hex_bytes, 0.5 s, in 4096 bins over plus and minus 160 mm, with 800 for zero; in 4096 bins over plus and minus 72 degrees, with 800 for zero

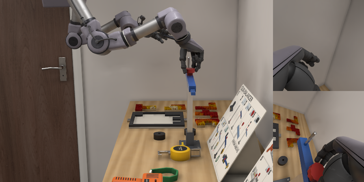R 213 311 1703, 1 100 -1, 73 0 68, 44, tips 15 17 124, 23 76 125, 5 76 126, -11 40 66, -27 38 59. L 149 237 2258, 79 58 -19, -38 22 -90, 96, tips 15 12 123, 26 -105 124, 5 -106 125, -16 -106 122, -40 -102 103. Base. Camera 650, -1 23 97, 100 3 0

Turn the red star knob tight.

7FA7F37F37FE80A4FE89A800800800800800800800800800800800800800800800800800800800800800000800800800800800800800800800800800800800800800800800800
